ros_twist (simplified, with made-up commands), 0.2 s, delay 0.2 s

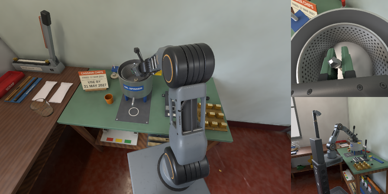R 620 65 229, 67 41 -62, 52 -85 0, 12. Base. Head -14 52. Camera 13 148 732, 60 -15 -79, -25 -97 0

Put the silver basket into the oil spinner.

twist: {linear: {x: 0.001, y: 0.000, z: -0.004}, angular: {x: 0.00, y: 0.00, z: 0.00}}
gripper: {position: 0.000}
cmd_vel: {linear: {x: 0.000, y: 0.000}, angular: {z: 0.00}}
head: {pan: 0.00, tilt: 0.00}
